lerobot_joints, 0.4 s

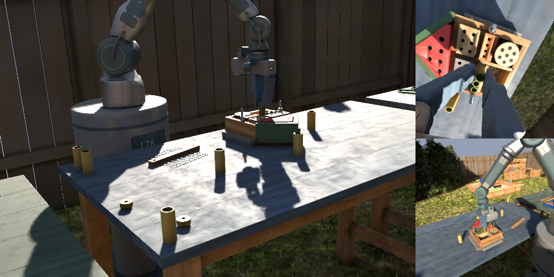R joints -35 27 115 1 38 -44, 424 278 872, -2 1 -100, -98 21 2, 19. Torso joints 126. Base. Camera 1367 -916 1191, -68 68 -28, 71 70 -5
{"j1.pos": -34.7, "j2.pos": 27.4, "j3.pos": 114.8, "j4.pos": 1.5, "j5.pos": 38.3, "j6.pos": -44.4, "grip.pos": 22, "t1.pos": 125.7, "forward.pos": 0.0, "left.pos": 0.0, "turn_left.pos": 0.0}

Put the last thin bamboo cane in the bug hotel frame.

{"j1.pos": -34.7, "j2.pos": 28.3, "j3.pos": 115.1, "j4.pos": 1.5, "j5.pos": 37.2, "j6.pos": -44.4, "grip.pos": 0, "t1.pos": 125.7, "forward.pos": 0.1, "left.pos": -0.1, "turn_left.pos": 0.0}
